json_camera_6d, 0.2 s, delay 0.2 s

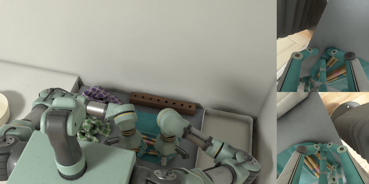R 105 268 1311, -2 70 71, -96 18 -20, 0, tips 0 -7 143, 5 1 141, -5 4 143. L -19 258 1337, 12 74 66, -71 -40 58, 30, tips 0 23 146, 20 -11 146, -20 -11 147. Camera 1205, 0 -65 -76
{"right": {"position": [0.105, 0.268, 1.311], "rotation": [0.268, 0.689, -0.674, -0.963, 0.177, -0.202], "gripper": 0.000, "thumb": [0.000, -0.007, 0.143], "index": [0.005, 0.001, 0.141], "middle": [-0.005, 0.004, 0.143]}, "left": {"position": [-0.019, 0.258, 1.337], "rotation": [-0.692, 0.540, -0.479, -0.711, -0.396, 0.581], "gripper": 0.030, "thumb": [0.000, 0.023, 0.146], "index": [0.020, -0.011, 0.146], "middle": [-0.020, -0.011, 0.147]}}

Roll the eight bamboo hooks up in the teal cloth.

{"right": {"position": [0.105, 0.268, 1.311], "rotation": [0.268, 0.689, -0.674, -0.963, 0.177, -0.202], "gripper": 0.016, "thumb": [0.000, 0.010, 0.132], "index": [-0.016, -0.010, 0.125], "middle": [0.017, -0.009, 0.123]}, "left": {"position": [-0.030, 0.258, 1.340], "rotation": [-0.692, 0.540, -0.479, -0.711, -0.396, 0.581], "gripper": 0.030, "thumb": [0.000, 0.023, 0.146], "index": [0.020, -0.011, 0.146], "middle": [-0.020, -0.012, 0.146]}}
